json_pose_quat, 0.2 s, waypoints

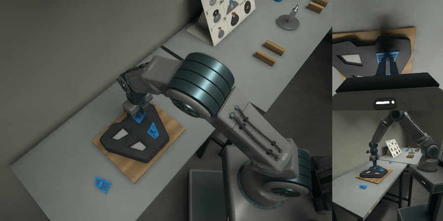R 497 -257 62, -1 0 -100, -62 -79 1, 11. Base. Camera 367 167 843, 3 -49 -87, -100 -5 -1
{"arm": {"position": [0.497, -0.257, 0.062], "rotation": [0.002, 0.945, -0.327, -0.003], "gripper": 0.011}, "base": [0.000, 0.000, 0.000]}

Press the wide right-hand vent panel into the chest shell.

{"arm": {"position": [0.497, -0.257, 0.055], "rotation": [0.002, 0.942, -0.336, -0.004], "gripper": 0.000}}
